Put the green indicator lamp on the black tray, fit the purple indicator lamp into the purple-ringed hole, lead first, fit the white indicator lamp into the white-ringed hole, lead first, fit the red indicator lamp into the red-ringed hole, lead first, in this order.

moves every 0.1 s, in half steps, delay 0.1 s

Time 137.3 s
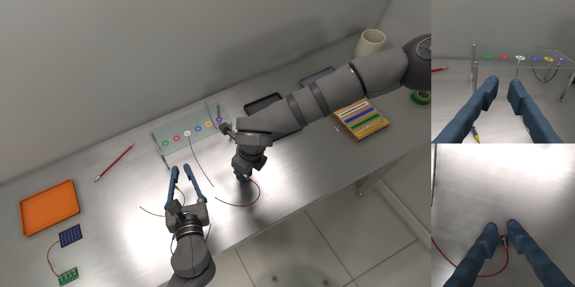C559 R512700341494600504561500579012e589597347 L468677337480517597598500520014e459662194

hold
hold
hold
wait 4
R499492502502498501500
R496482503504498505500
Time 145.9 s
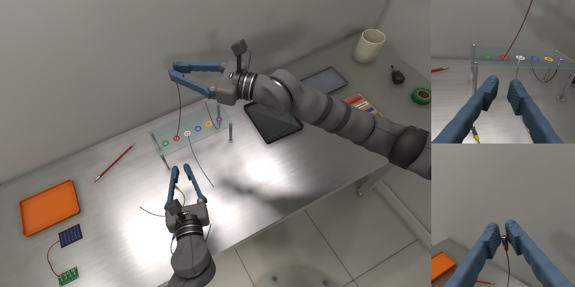C559 R467624376406503534534500594007e602653331 L468677337480517597598500520014e459662194

R485496469e429560403
R488512476e436554403
R493528483e459544424
R495538488
R497532494
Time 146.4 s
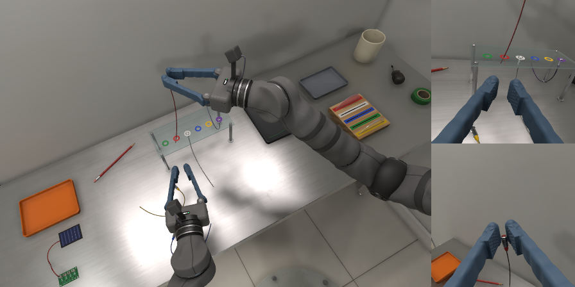C559 R465624370406503534534500594007e592663316 L468677337480517597598500520014e459662194

hold
hold
hold
R500502500
hold
R501504498
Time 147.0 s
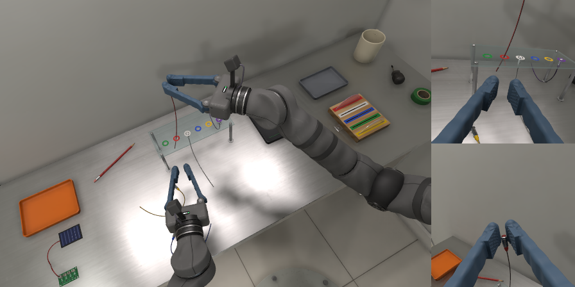C559 R465628370406503534534500594007e592664314 L468677337480517597598500520014e459662193

R498522490
R494544481
R492566473
R491580470
R491588470
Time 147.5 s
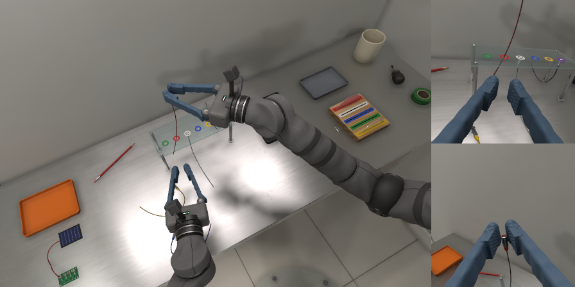C559 R464636367406503534534500594007e593667310 L468677337480517597598500520014e459662194

R493592471
R493592476
R493594478
R495590484
R497582489501498498500
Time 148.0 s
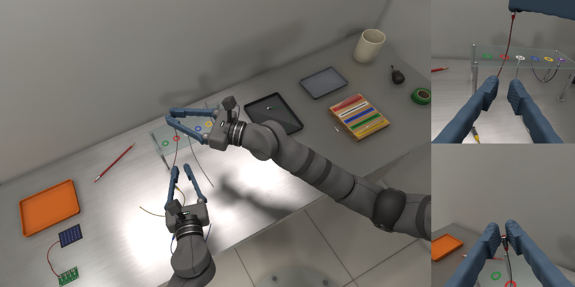C559 R462653362406503534534500594007e596672303 L468677337480517597598500520014e459662194

R499572493e511510488
R500562496e507508490
R501544498e505506491
Re502502496
hold
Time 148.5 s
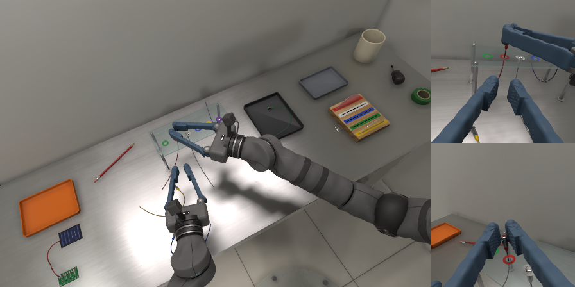C559 R462664361406504534534500594007e597674302 L468677337480517597598500520014e459662194

hold
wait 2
R500504500
R499510502
R499514502
R499514502
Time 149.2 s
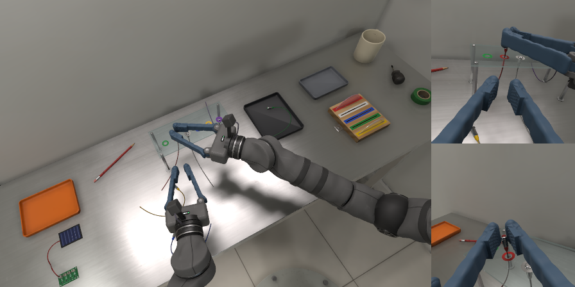C559 R462666361406504534534500594007e597674302 L468677337480517597598500520014e459662194

R500516500
R500516500
R502516501
R502514501
R500514500
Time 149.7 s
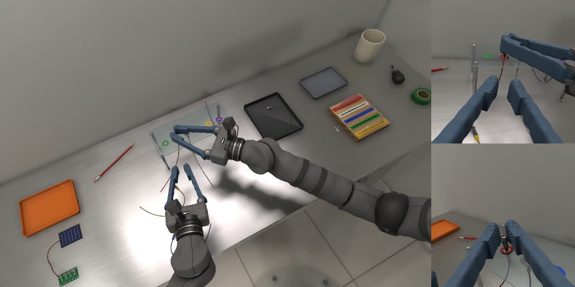C559 R462669361406504534534500594007e598674303 L468677337480517597598500520014e459662194

R500512500500500500510
R498510499500500500507
hold
hold
R500500500
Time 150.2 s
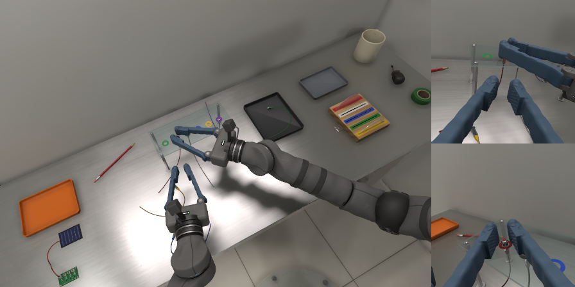C559 R462671361406504534534500594016e599673303 L468677337480517597598500520014e459662194

hold
hold
hold
hold
R500494500
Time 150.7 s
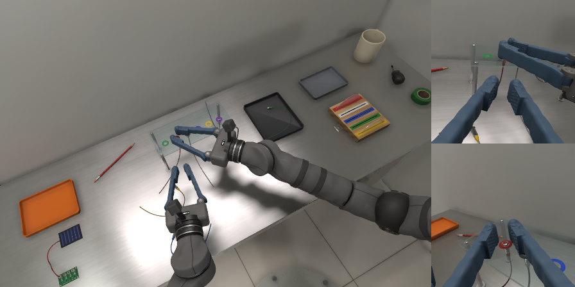C559 R462671361406504534534500594015e599673303 L468677337480517597598500520014e459662194

R499490497500500500485
hold
hold
hold
hold
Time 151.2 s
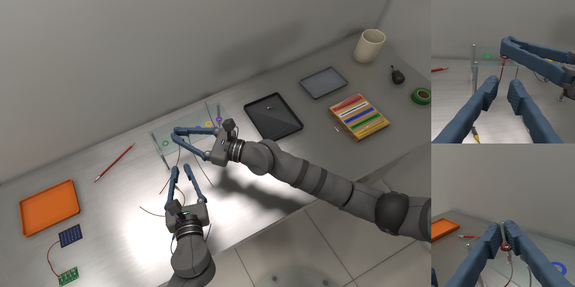C559 R462669361406504534534500594000e598674302 L468677337480517597598500520014e459662194

R500504500
R500508500
R500512500
R500510500
R500508500
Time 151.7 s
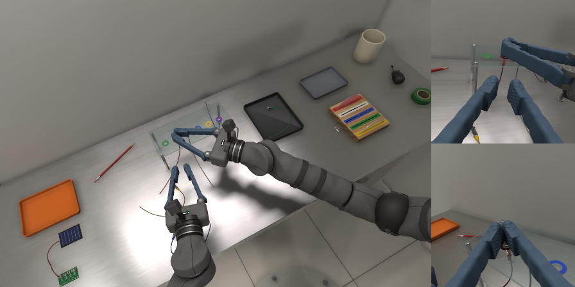C559 R462670361406504534534500594000e598674303 L468677337480517597598500520014e459662194

hold
hold
hold
R500484500500500500530 L504490484500500500516
R503464499 L508478468
R513446493 L512468452
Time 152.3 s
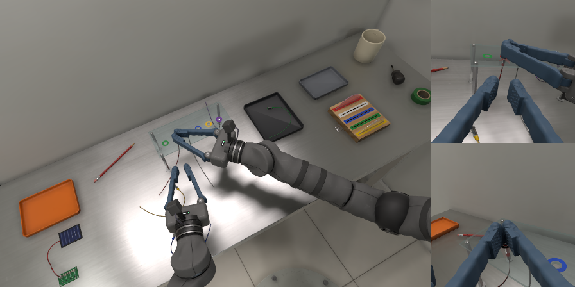C559 R462670361406504534534500594000e598674302 L468676336480517597598500520014e459661192

R527440487e510514476 L513462446
R556444480e532526469 L512462448
R579450472e555534464 L512464452
R596454465e571538461 L509476466
R599458462e574536463
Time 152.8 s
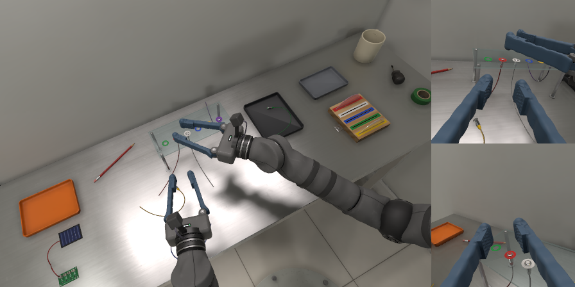C559 R470660358406504534534500594030e604679296 L470669326480518596598500520030e456654184

R588466467e566528469
R569474473e552520478
R543482482e534512487 L500498500
Re519506494
hold
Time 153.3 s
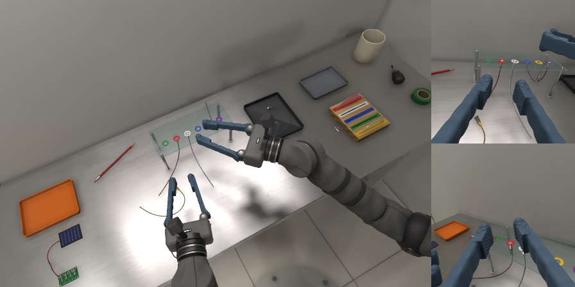C559 R485654352406504534534499594030e614683292 L471668325480517597598500520030e456654183

hold
hold
hold
hold
hold
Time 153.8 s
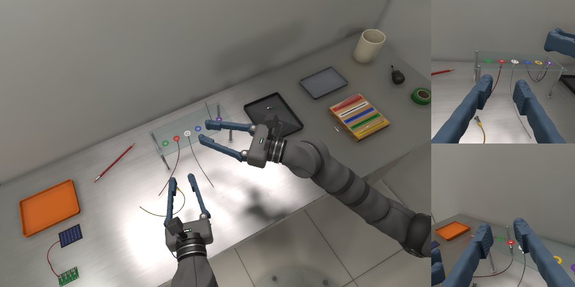C559 R485654352406503534534500594030e614683292 L471668325480517597598500520030e456654183

hold
hold
hold
hold
hold
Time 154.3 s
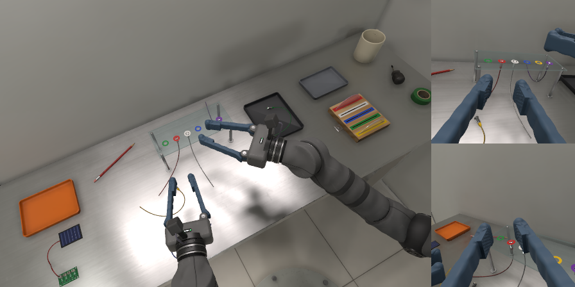C559 R485654352406503534534500594030e614683292 L471668325480517597598500520030e456654183

done
